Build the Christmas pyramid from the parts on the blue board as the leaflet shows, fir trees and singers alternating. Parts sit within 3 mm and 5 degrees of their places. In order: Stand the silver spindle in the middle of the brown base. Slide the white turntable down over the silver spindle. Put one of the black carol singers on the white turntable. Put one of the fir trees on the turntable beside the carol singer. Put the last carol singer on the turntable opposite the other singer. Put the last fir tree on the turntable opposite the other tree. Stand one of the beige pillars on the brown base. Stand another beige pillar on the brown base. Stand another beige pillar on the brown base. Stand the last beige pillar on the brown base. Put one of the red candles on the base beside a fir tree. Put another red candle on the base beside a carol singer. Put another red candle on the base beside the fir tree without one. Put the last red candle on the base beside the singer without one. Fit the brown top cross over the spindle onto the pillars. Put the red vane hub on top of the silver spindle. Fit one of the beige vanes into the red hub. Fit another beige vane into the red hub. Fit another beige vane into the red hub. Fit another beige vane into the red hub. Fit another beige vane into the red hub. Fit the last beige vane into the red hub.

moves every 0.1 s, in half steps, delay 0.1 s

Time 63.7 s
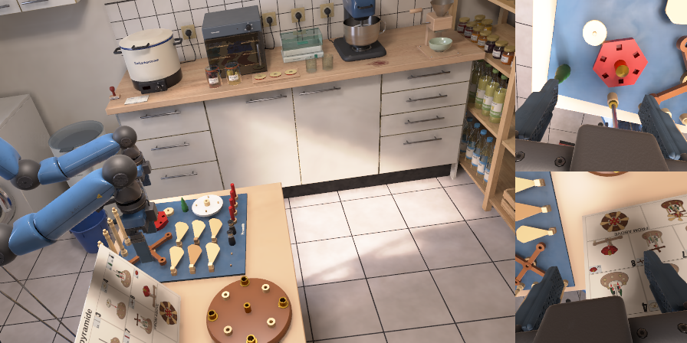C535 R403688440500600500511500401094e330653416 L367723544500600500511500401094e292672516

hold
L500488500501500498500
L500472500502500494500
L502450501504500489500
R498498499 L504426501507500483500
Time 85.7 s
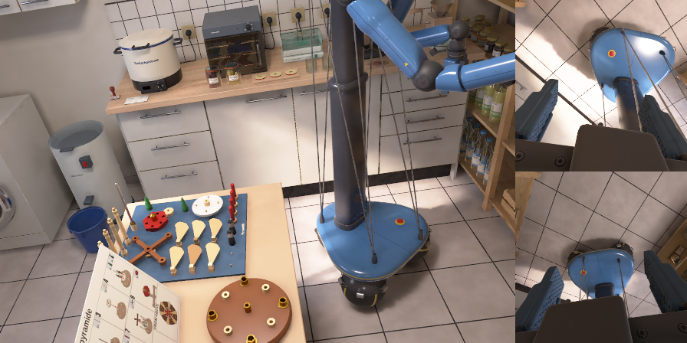C535 R671688513500600500424500435094e611653562 L669711645500600500424500435094e607669700

B540497445
B539497446
B538498447
B538498448
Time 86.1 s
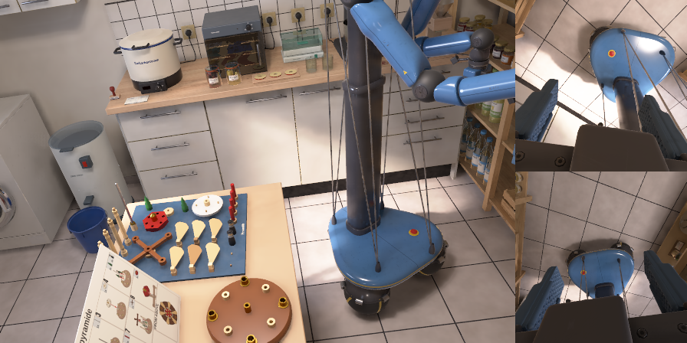C535 R657688486500600500414500449094e606653545 L677711617500600500414500449094e626669681

B537498449
B536498450
B535498451
B535498453
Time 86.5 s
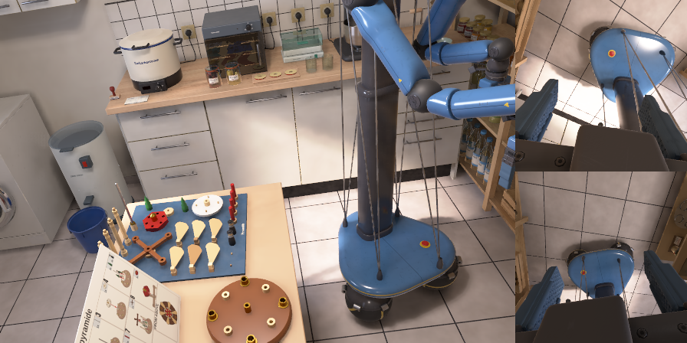C535 R640688464500600500407500463094e599653530 L680711590500600500407500463094e640669661

B534498455
B532498456
B530498458
B529498460
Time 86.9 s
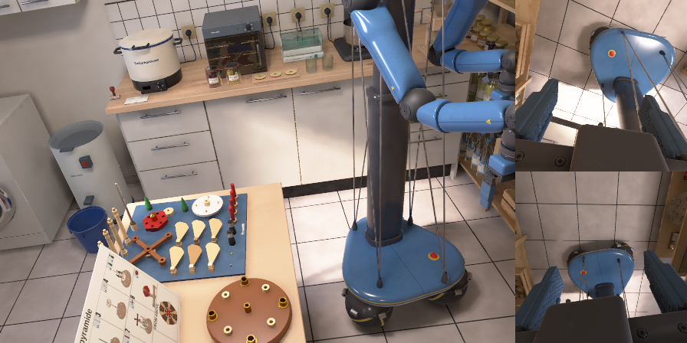C535 R621688446500600500403500477094e590653517 L679711565500600500403500476094e650669641

B528499462
B526499464
B524499466
B522499469
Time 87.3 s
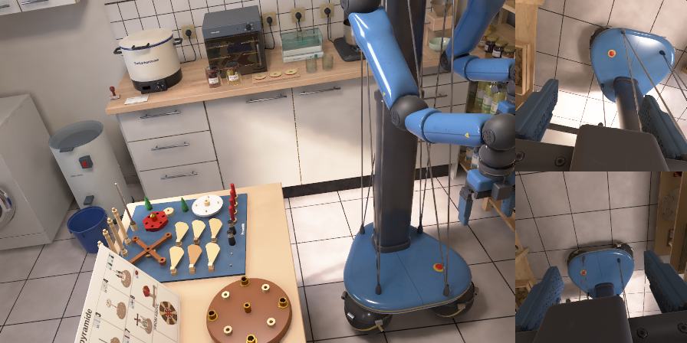C535 R605688434500600500401500488094e581653508 L676711546500600500401500488094e656669623

B521499472
B519499474
B517499476
B515500479
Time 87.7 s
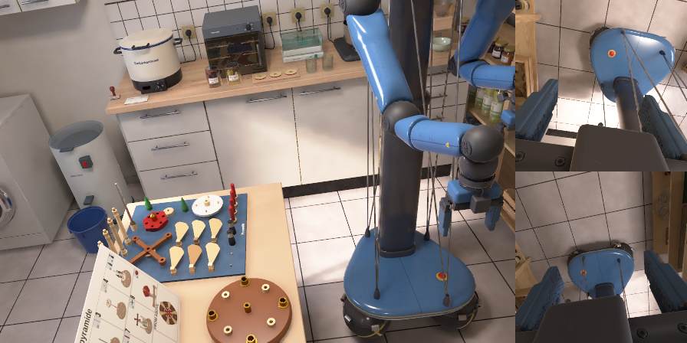C535 R591688426500600500400500497094e574653501 L672711531500600500400500497094e659669610

B513500482
B511500485
B509500487
B508500490
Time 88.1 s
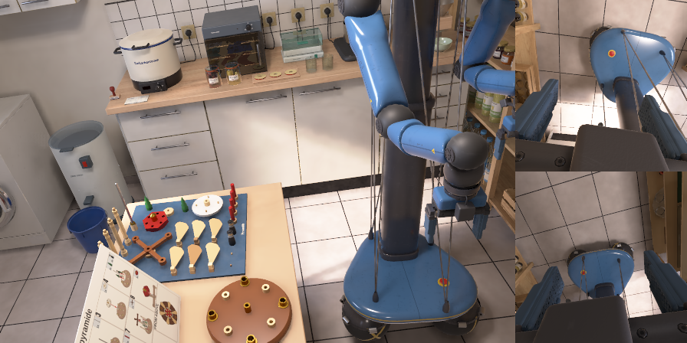C535 R583688422500600500400500502094e569653498 L669711522500600500400500502094e660669601

B505500493
B503500496
hold
hold
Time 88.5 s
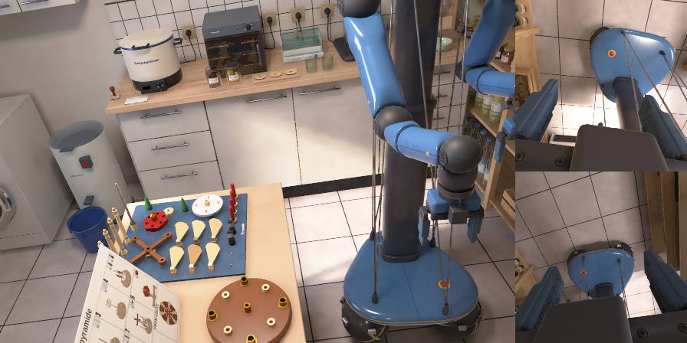C535 R580688420500600500400500504094e567653496 L668711519500600500400500504094e661669598

hold
B502500498
B505499494
B509499489
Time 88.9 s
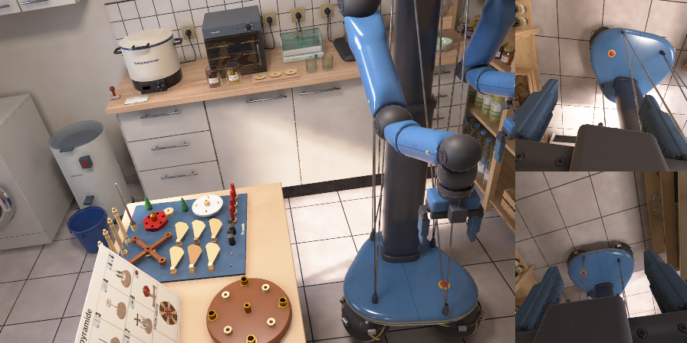C535 R579688421500600500400500505094e567653496 L668711519500600499400500504094e661669597

B513498483
B518497478
B521496474
B524496470
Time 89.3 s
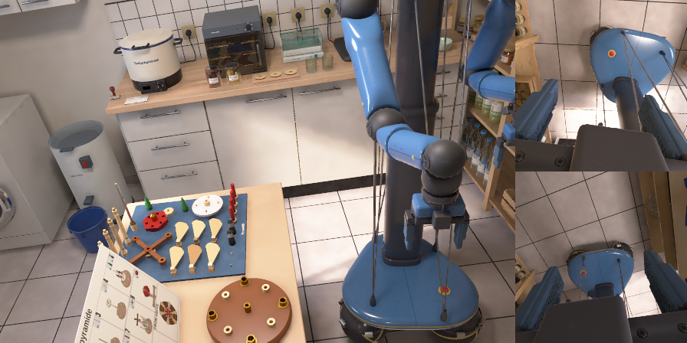C535 R569688416500600500401500510094e562653493 L663711509500600499400500510094e660669589

B527495465
B530495462
B533494459
B535494456
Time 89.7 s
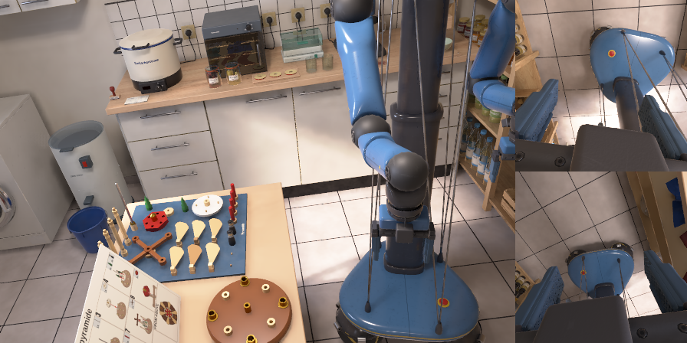C535 R549688410500600500402500521094e551653487 L652711492500600500402500521094e658669572

B536493454
B537493453
B537493452
B537493452
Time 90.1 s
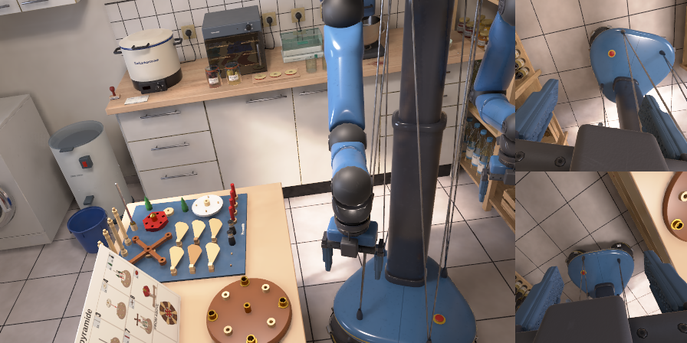C535 R521688404500600500406500535094e535653480 L635711470500600500406500535094e653669550

B537493452
B537493453
B536493455
B534493457
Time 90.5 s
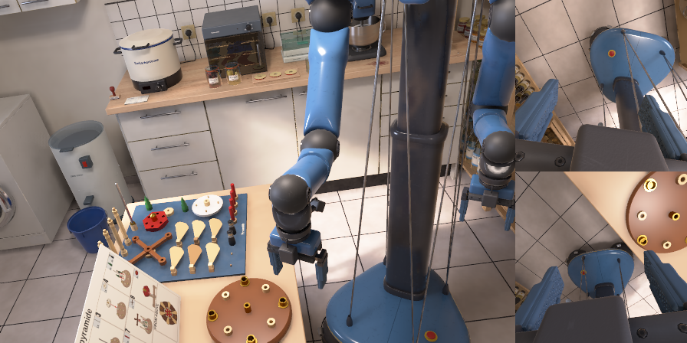C535 R492688403500600500413500549094e517653476 L615711452500600500412500548094e645669528

B532494460
B529495463
B526496466
B523496470
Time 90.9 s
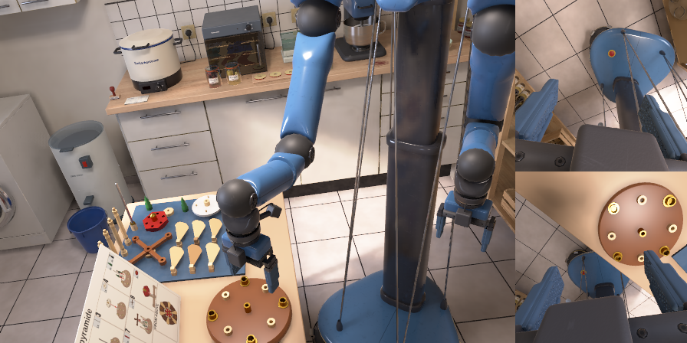C535 R468689405500600500419500559094e501653475 L596711438500600500419500559094e634669510

B520497475
B516498480
B512498485
B508498490
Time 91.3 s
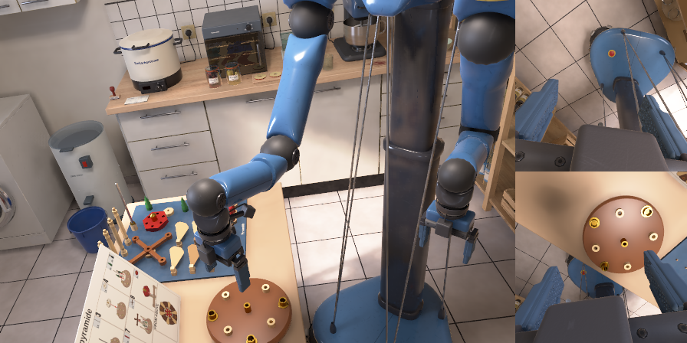C535 R454689408500600500424500565094e491653475 L584711432500600500423500564094e627669499

hold
hold
hold
hold
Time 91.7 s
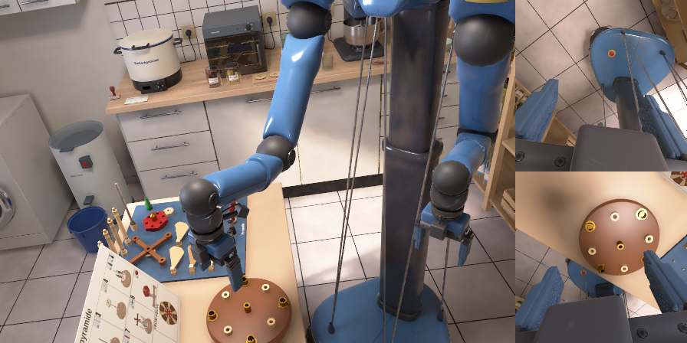C535 R451688409500600500425500566094e489653476 L582711431500600500424500565094e625669497

hold
hold
hold
hold
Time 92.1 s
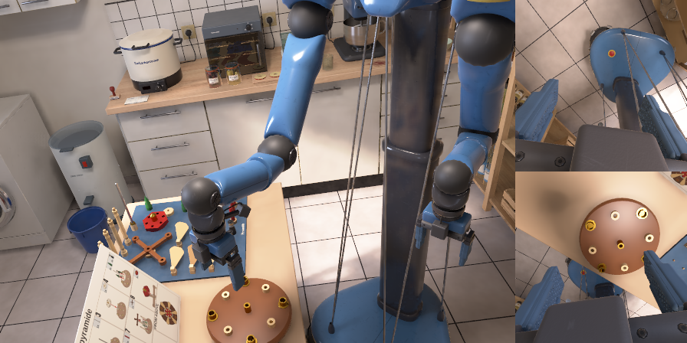C535 R452688409500600500425500566094e489653476 L582711431500600500424500565094e625669497

hold
hold
R491500509490502507460
R477502522482504511460
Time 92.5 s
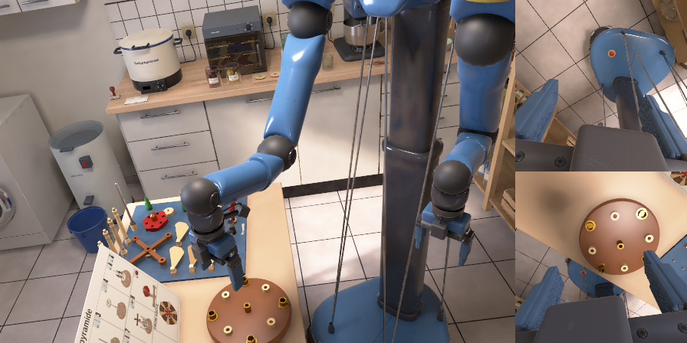C535 R452688409499600499425500566094e489653476 L582711431500600500424500565094e625669497

R458504545483506512460
R445504563487508509500
R438504575492510507460
R435506581497512507460
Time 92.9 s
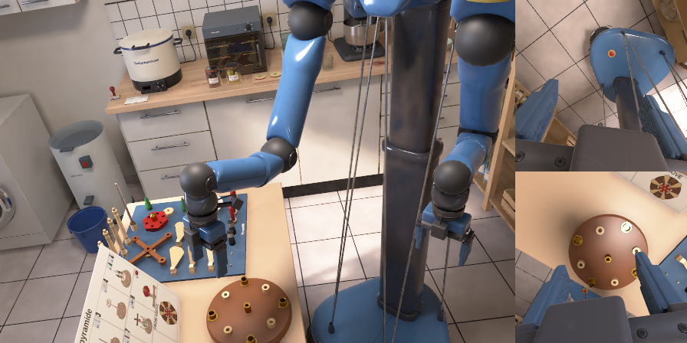C535 R442689420491599487428502570069e490661486 L582711431500600500424500565094e625669497

R434506582499512506473
R434506582500512504500
R434506582500512504500
R434506582503510503500
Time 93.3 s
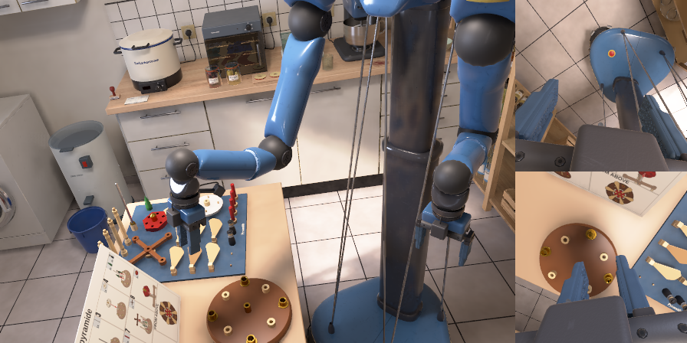C535 R427690439486598487435500576034e487666497 L582711431500600500424500565094e625669497

R434504582504510500500
R435506585505512498500
R435506585503512499500
R436506583503512499500
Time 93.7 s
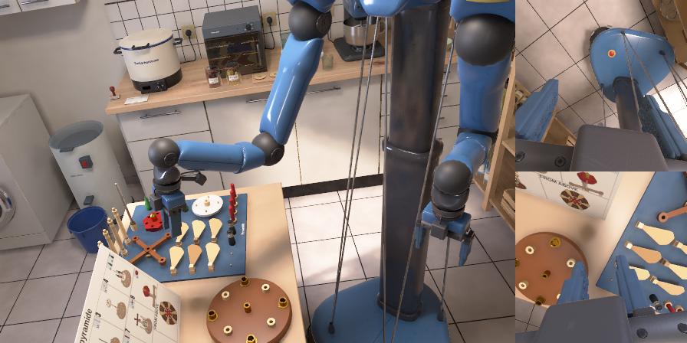C535 R412692457485598491442498581034e482666504 L582711431500600500424500565094e625669497

R437506581503512497500
R436504583503510497500
R436504583501510498500
R434506582500512500500
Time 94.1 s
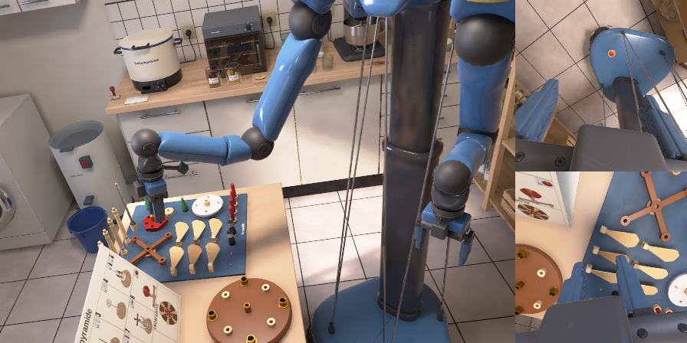C535 R398693476486599494448498586034e475664510 L582711431500600500424500565094e625669497

R434506582499512502500
R434504582498512504500
R436504583498510505500
R437504581498510505500
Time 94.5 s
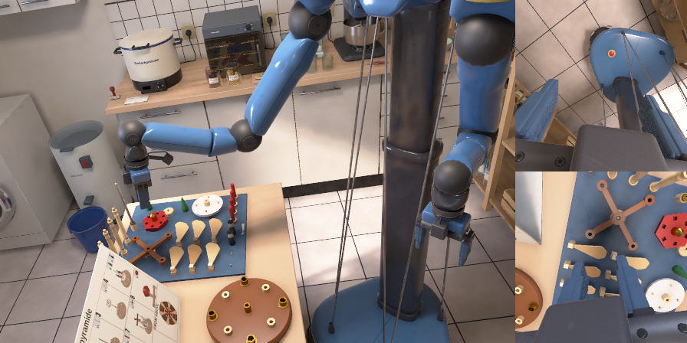C535 R383695494485599494456499590034e467661516 L582711431500600500424500565094e625669497

R435504581498512504500
R433504582498512504500
R434506582499512506500
R434504582499510506500
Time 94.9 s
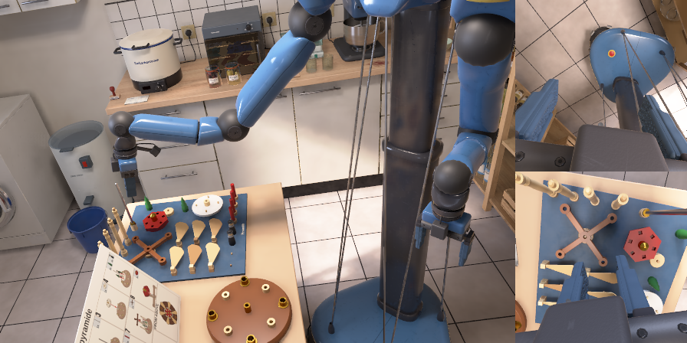C535 R368696513481598493464500593034e458655524 L582711431500600500424500565094e625669497

R438504580498510505500
R443502573498510505500
R455502556498508504500
R468500536499506502500
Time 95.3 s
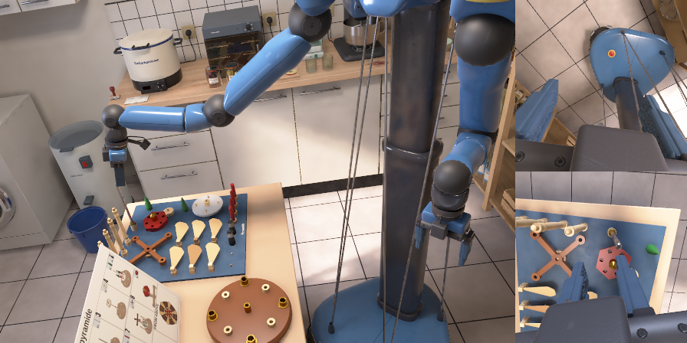C535 R355697530477597493471500596034e449646532 L582711431500600500424500565094e625669497

R486500518
hold
hold
hold
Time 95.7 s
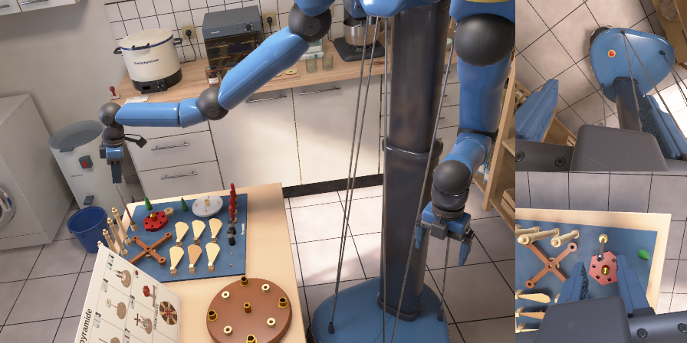C535 R352697533477597493473500596034e446641534 L582711431500600500424500565094e625669497

R500500500
hold
R498506499
R495518498
R491528496
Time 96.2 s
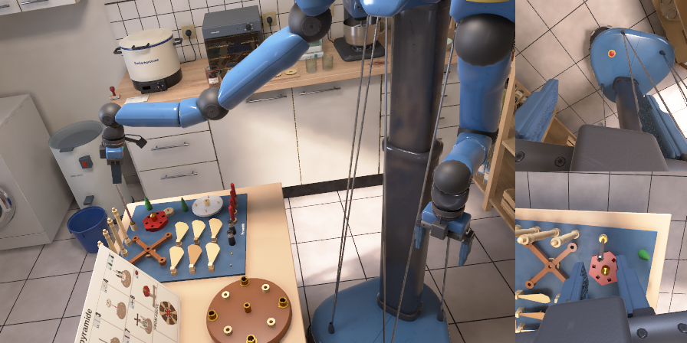C535 R352698533477597493473500596034e446640534 L582711431500600500424500565094e625669497

R490532498
R490532498
R492528499
R496520498
